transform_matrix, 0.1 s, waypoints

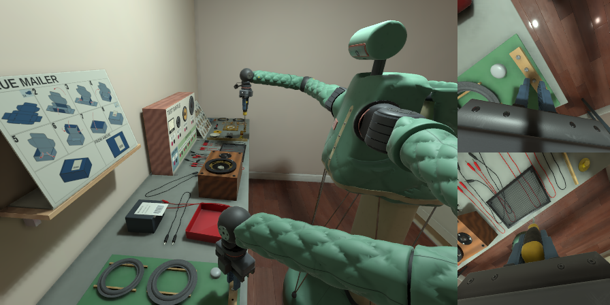R 590 -531 1138, 0 1 -100, -33 -94 -1, 29. L 536 531 859, 0 0 -100, -74 67 0, 17. Base. Camera 495 952 1443, 13 -91 -40, -99 -14 1
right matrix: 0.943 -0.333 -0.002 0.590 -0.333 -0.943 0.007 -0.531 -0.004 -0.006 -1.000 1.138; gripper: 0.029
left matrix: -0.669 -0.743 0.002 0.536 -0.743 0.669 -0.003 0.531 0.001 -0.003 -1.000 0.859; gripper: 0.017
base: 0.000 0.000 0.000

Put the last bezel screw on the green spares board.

right matrix: 0.943 -0.334 -0.001 0.590 -0.333 -0.943 0.008 -0.531 -0.004 -0.007 -1.000 1.139; gripper: 0.019
left matrix: -0.670 -0.742 0.002 0.544 -0.742 0.670 -0.004 0.470 0.002 -0.004 -1.000 0.907
base: 0.000 0.000 -0.001
